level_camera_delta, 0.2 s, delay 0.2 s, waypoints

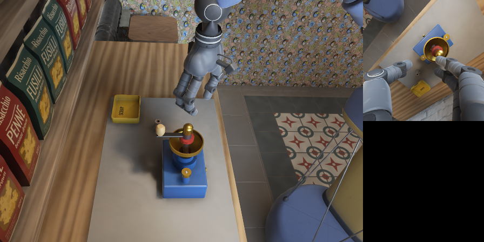R 84 542 605, 0 100 0, -69 0 -73, 52, tips 0 -38 177, 15 36 178, -15 36 178. Camera 843, 5 72 69, 100 -7 0

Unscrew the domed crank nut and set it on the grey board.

R490505480500519501499t500500500i500500500m500500500
